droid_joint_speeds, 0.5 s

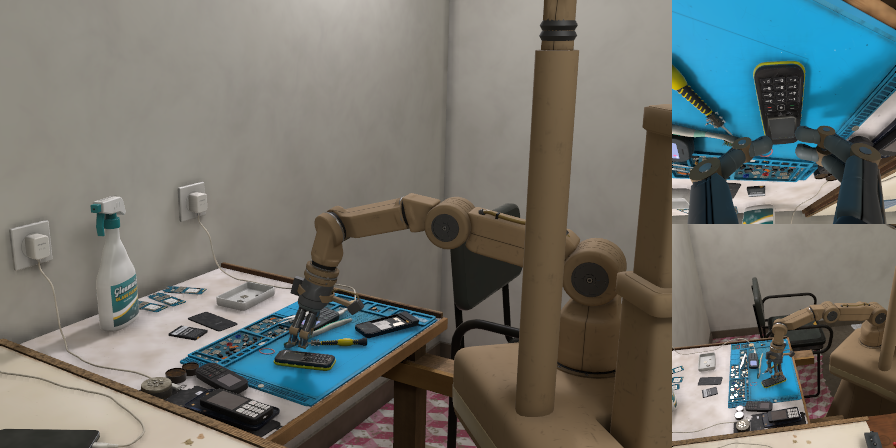R joints -54 70 37 -11 70 -124, 326 416 43, 4 27 -96, -91 41 8, 20, tips 0 -18 108, 10 17 109, -10 17 109. Torso joints 360. Camera -961 580 614, 95 -17 -26, -18 -98 -1

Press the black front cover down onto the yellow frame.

[0.02, -0.82, 0.98, 0.08, -0.20, 0.02, 0.31, 0.000, -0.054, 0.028, 0.000, 0.056, 0.029, 0.000, 0.056, 0.029, 0.000]
